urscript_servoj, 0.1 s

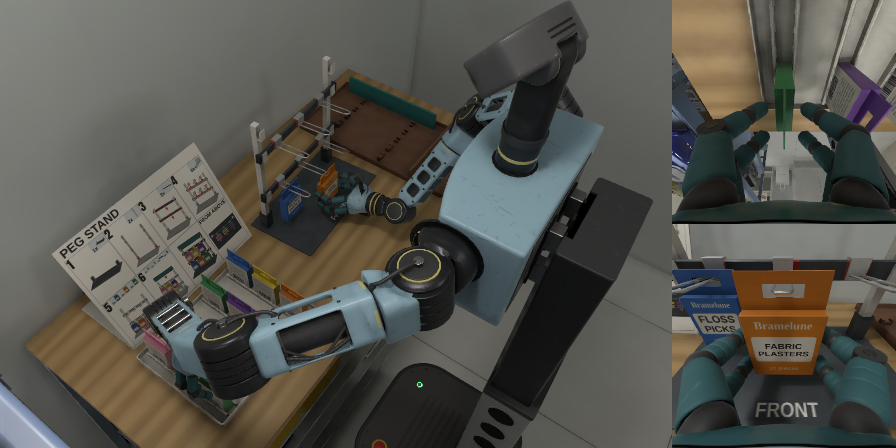R joints 42 34 -108 74 128 63 48, 544 -192 857, 98 5 -21, 5 -100 1, 65, tips 18 -40 131, 19 40 131, -19 40 131, -19 -41 131. L joints 80 57 -120 75 -80 67 -76, 416 407 887, -27 0 -96, -2 -100 0, 33, tips 19 25 131, 19 -24 131, -19 -25 131, -19 25 131. Torso joints 840. Base. Camera -84 669 2015, 36 -52 -77, -82 -58 0
servoj([0.7418, 0.5860, -1.8891, 1.2838, 2.2299, 1.0956, 0.8386]) # right
rq_move(107) # right
set_thumb([0.018, -0.040, 0.131]) # right
set_index([0.019, 0.040, 0.131]) # right
set_middle([-0.019, 0.040, 0.131]) # right
set_ring([-0.019, -0.041, 0.131]) # right
servoj([1.4003, 0.9996, -2.0901, 1.3151, -1.4012, 1.1645, -1.3188]) # left
rq_move(180) # left
set_thumb([0.019, 0.025, 0.131]) # left
set_index([0.019, -0.024, 0.131]) # left
set_middle([-0.019, -0.025, 0.131]) # left
set_ring([-0.019, 0.025, 0.131]) # left
set_torso([0.840])
set_base([0.000, 0.000, 0.0000])

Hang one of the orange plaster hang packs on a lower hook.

servoj([0.7612, 0.5254, -1.8785, 1.1625, 2.2370, 1.0272, 0.8791]) # right
rq_move(141) # right
set_thumb([0.018, -0.034, 0.131]) # right
set_index([0.019, 0.032, 0.130]) # right
set_middle([-0.019, 0.031, 0.130]) # right
set_ring([-0.019, -0.032, 0.131]) # right
servoj([1.3356, 0.9531, -2.0884, 1.2486, -1.3933, 1.1084, -1.3342]) # left
